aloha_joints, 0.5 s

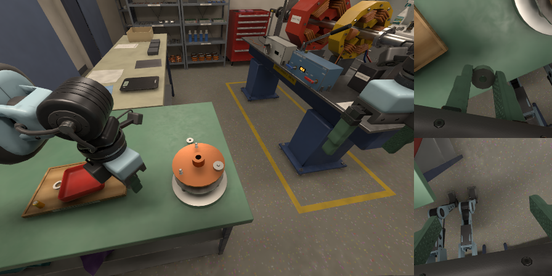R joints 130 64 -74 122 -68 111 -117, 376 -300 232, -1 0 -100, 0 -100 0, 110. L joints 128 46 -94 128 -79 88 48, 379 170 114, -1 0 -100, -55 -84 1, 26. Torso joints 418. Base. Camera 189 -2 449, 71 -2 -70, -3 -100 0
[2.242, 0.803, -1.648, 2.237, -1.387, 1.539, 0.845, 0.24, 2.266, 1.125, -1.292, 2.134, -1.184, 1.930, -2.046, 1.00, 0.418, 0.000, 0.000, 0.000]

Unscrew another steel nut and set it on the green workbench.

[2.085, 0.809, -1.714, 2.250, -1.578, 1.467, 0.039, 0.00, 2.265, 1.126, -1.293, 2.135, -1.185, 1.930, -2.046, 1.00, 0.419, 0.000, 0.000, 0.000]
